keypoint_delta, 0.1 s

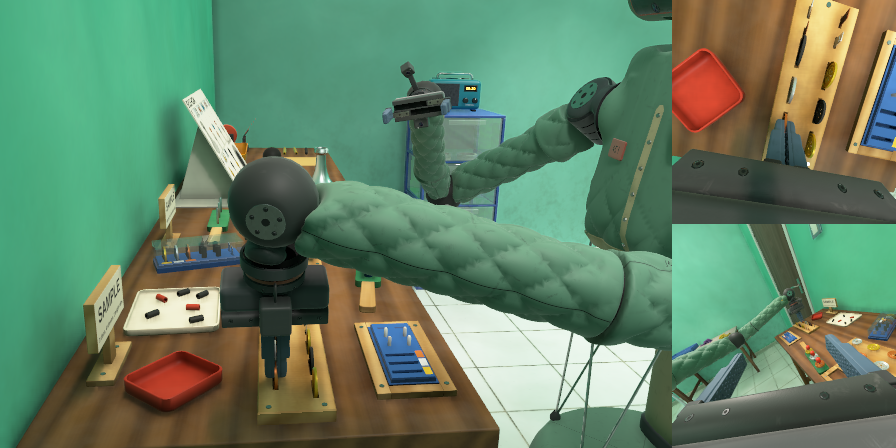R 165 122 1284, -23 7 -97, -95 19 24, 110. L -62 344 628, -2 97 24, 99 -1 12, 2. Base. Camera 383, 1 27 96, 100 -2 0

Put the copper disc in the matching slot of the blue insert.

R500500500 L500490500496501499505500500 B500500500
